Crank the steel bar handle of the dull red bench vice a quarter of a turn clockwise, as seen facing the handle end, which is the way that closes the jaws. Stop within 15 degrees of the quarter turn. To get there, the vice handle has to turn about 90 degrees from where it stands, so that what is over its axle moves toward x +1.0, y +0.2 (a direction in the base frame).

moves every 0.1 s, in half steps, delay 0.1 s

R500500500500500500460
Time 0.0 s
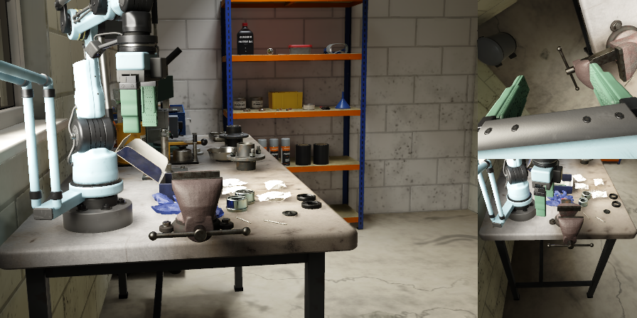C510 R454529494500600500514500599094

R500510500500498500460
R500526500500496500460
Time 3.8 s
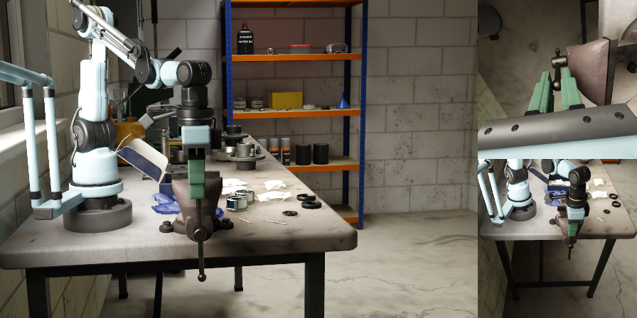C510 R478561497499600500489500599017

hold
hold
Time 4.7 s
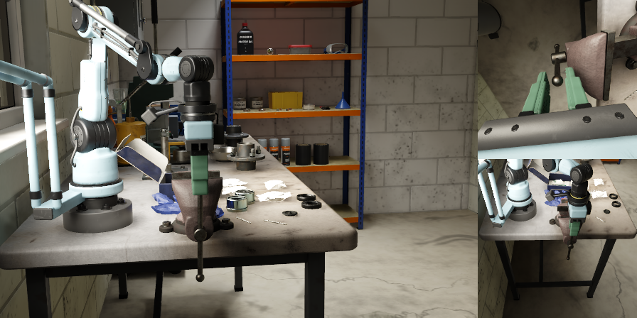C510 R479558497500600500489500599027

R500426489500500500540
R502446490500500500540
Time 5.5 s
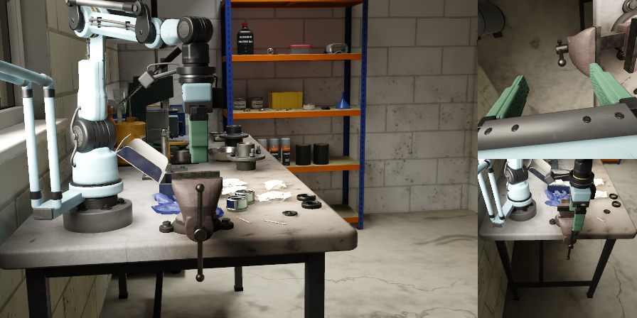C510 R479542495500600500489500599094

hold
hold
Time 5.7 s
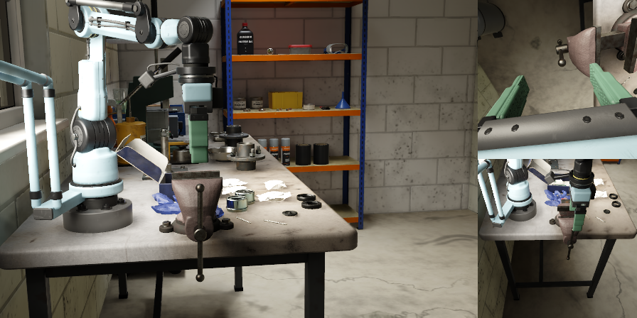C510 R479542495500600500489500599094

hold
hold
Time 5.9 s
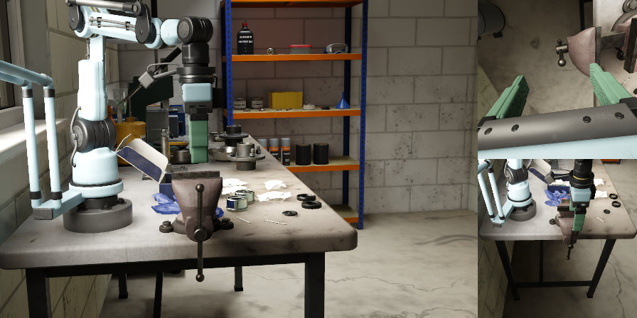C510 R479542495500600500489500599094

hold
hold
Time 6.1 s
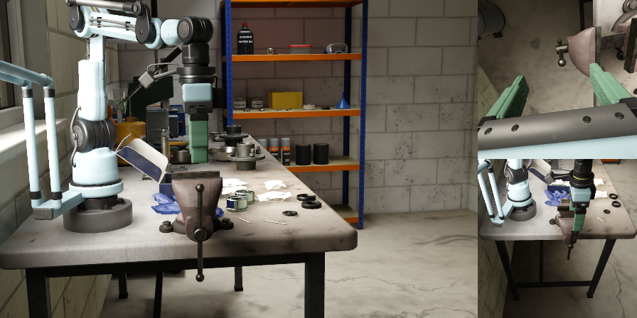C510 R479542495500600500489500599094

done
